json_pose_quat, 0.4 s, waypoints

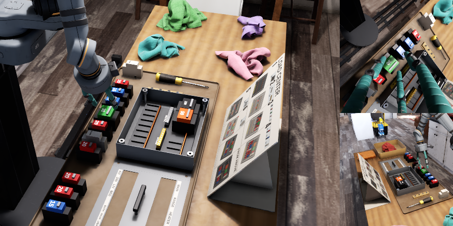R 415 -100 951, 0 47 -88, 0 88 47, 65. Base. Camera 838 -1136 1837, -15 75 -65, 97 22 3
{"arm": {"position": [0.415, -0.100, 0.951], "rotation": [0.002, 0.000, 0.971, 0.241], "gripper": 0.065}, "base": [0.000, 0.000, 0.000]}

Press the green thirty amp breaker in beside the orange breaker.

{"arm": {"position": [0.416, -0.101, 0.921], "rotation": [-0.002, 0.000, 0.971, 0.240]}}
